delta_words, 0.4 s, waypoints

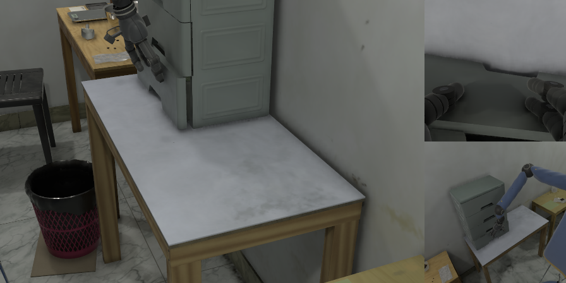R -179 585 1573, 30 94 16, -47 0 88, 90, tips 0 -57 177, 15 55 178, -15 56 178. Base. Camera 695, 0 46 89, 100 0 0

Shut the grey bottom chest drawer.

R right 9 away 4 cw 1 close 1t500500500i500501500m500500500
